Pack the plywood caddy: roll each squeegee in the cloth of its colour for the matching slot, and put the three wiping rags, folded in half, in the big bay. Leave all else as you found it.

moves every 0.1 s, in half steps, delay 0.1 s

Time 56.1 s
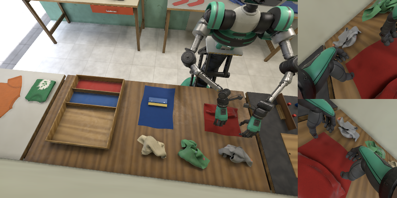C562 R619723329509599506503506400053t515513624i521581626m504581626r487581621l472584610e565669421 L657728314492600502525500597054t515487624i521419626m504419625r488418622l472416609e724658397

R468510469493500502500 L499502501
R471516469492500500500 L499504501
R476518473
R480518478496500499500 L499502501
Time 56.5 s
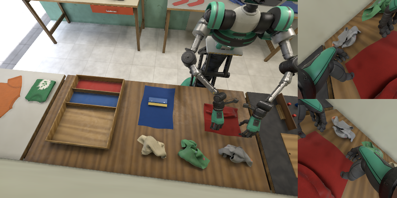C562 R613726323509600502503502400054t515513624i521581626m504581626r487581621l472584610e566669421 L657728314492600502525500597054t515487624i521419626m504419625r488418622l472416609e724658397

R484514482 L500502500
R489510489497502500500
R494504494 L500500500
hold
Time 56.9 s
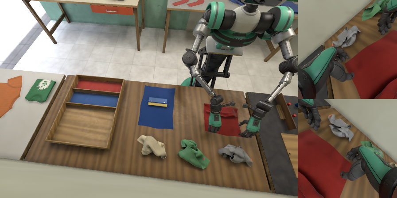C562 R610728320509600500502500400054t515513624i521581626m504581626r487581621l472584610e567669420 L657729314492600502525500597054t515487624i521419626m504419625r488418622l472416609e724658397

hold
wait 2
R500502503 L499502501
R499504504 L497504503
R497506506 L496508504
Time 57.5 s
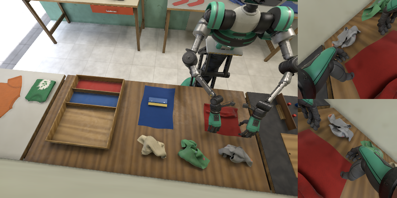C562 R610729321509600500502500400054t515513624i521581626m504581626r487581621l472584610e567669421 L657729314491600502525500597054t515487624i521419626m504419625r488418622l472416609e723658397

R497508506497500500500 L496510504497500500500
R496512507 L496514504
R496514507 L496514504
R496516504 L496516504
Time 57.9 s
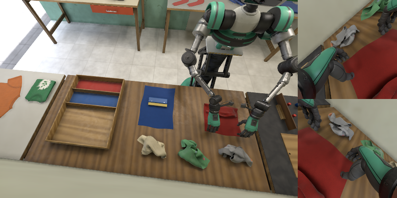C562 R609731322509600499502499400054t515513624i521581626m504581626r487581621l472584610e566670422 L656732315491600501525501597054t515487624i521419626m504419625r488418622l472416609e723660398

R499516501 L497516503
R500514500 L499516501499500501500
R501512501 L500512500
R501510501 L503508500
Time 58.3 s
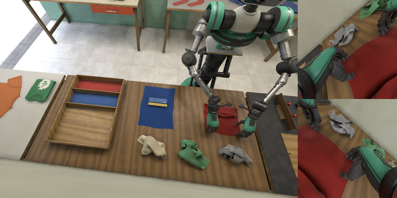C562 R609734322509600499502499400054t515513624i521581626m504581626r487581621l472584610e567671422 L655735315491600501525502597054t515487624i521419626m504419625r488418622l472416609e722661398

R501506501 L501504499
R500506500m500501500 L500502500
R500506500500500500500
L500500500
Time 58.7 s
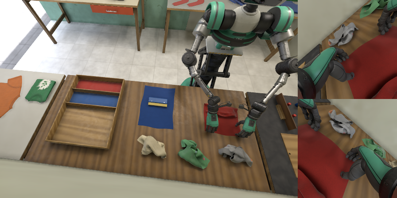C562 R609734322509600498502498400054t515512624i521581626m504580625r487581621l472584610e567672422 L655736316491600501525502597054t515487624i521419626m504419625r488418622l472416609e722662398

hold
hold
L500502500
Rm500502501 L499504499
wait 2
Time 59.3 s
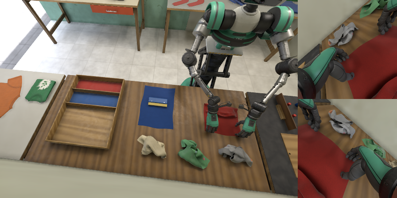C562 R609734322509600498502498400054t515512624i521581626m504581625r487581621l472584610e567672422 L655736315491600501525502597054t515488624i521419626m504419625r488418622l472416609e721662398

hold
R500504503t500505500i500495500m500496500r500495500l500496500 L501502501t500494500i500505500m500505500r500505500l500504500
R500504506m500495500 L500502503
Rt500505500i500495500r500495500 L501502504i500505500m500505500r500505500l500504500
R500504506t500504500i500495500m500495500r500495500l500497500 L501502504t500495500i500506500m500505500r500505500l500504500
R500504506t500504500i500494500m500496500r500495500l500497500 L501502504i500506500m500505500r500505500l500504500
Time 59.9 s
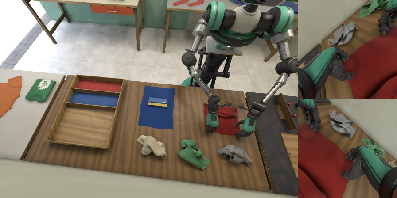C562 R609734322509600498502498400045t515516624i521576626m504577625r488576621l472580610e567672423 L655736316491600501525502597044t515483624i521424626m504424625r488423622l472420609e722662398

R500504506t500504500i500494500m500496500r500495500l500497500 Lt500496500i500506500m500505500r500505500l500504500
R499504504t500504500i500494500m500496500r500495500l500496500 L501504504t500496500i500506500m500505500r500505500l500505500
R499504504t501504500i500494500m500496501r500495500l500496500 Lt500496500i500506500m500505500r500505500l500505500
R499504504t501505500i500494500m500496501r500495500l500496500 L501504504t501496500i500506500m500505500r500505500l500505500
